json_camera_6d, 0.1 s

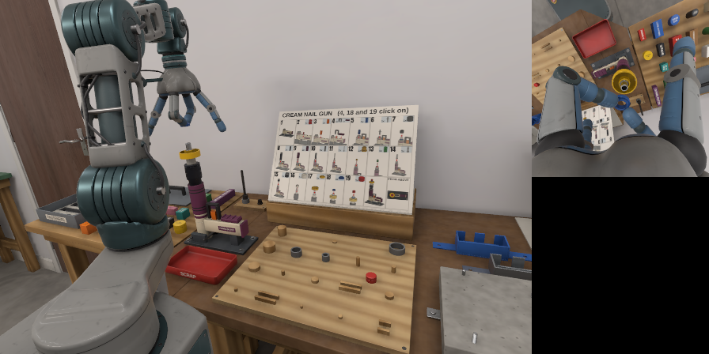R -214 -127 832, 10 95 29, 7 -30 95, 17, tips 0 -18 127, 109 0 150, 0 18 126, -97 0 156. Base. Camera 446, -11 -94 -31
{"arm": {"position": [-0.214, -0.127, 0.832], "rotation": [-0.993, 0.077, 0.093, 0.066, -0.302, 0.951], "gripper": 0.017, "thumb": [0.000, -0.018, 0.127], "index": [0.109, 0.000, 0.150], "middle": [0.000, 0.018, 0.126], "ring": [-0.097, 0.000, 0.156]}, "base": [0.000, 0.000, 0.000]}

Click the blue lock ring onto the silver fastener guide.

{"arm": {"position": [-0.217, -0.122, 0.838], "rotation": [-0.988, 0.062, 0.143, 0.117, -0.314, 0.942], "gripper": 0.002, "thumb": [0.000, -0.016, 0.125], "index": [0.109, 0.000, 0.150], "middle": [0.000, 0.016, 0.125], "ring": [-0.097, 0.000, 0.156]}, "base": [0.000, 0.000, 0.000]}
